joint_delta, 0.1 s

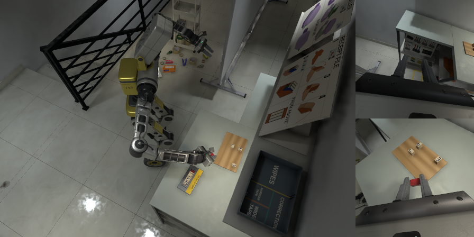R joints 75 97 -94 96 -50 38 -59, 431 -467 125, 61 38 -70, 53 -84 0, 25. L joints 52 85 -52 130 -119 43 34, 469 268 231, 76 -31 -57, -37 -93 0, 36. Torso joints 404. Base. Camera 262 -1016 1439, -2 52 -85, 100 -1 -3

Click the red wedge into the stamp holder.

R553529427458592579336475 L499500501500499501501500 B500500500
